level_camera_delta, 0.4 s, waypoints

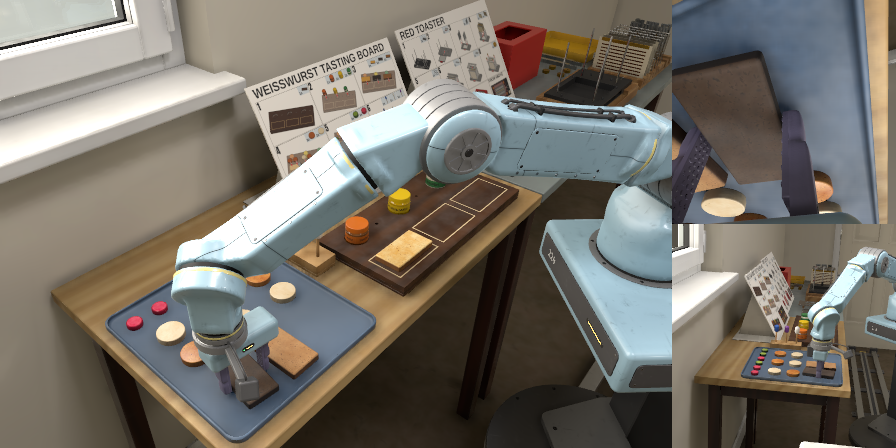R -147 626 510, 0 100 0, -75 0 -66, 52. Camera 647, 0 57 82, 100 0 0

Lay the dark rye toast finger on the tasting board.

R500496500500500500498
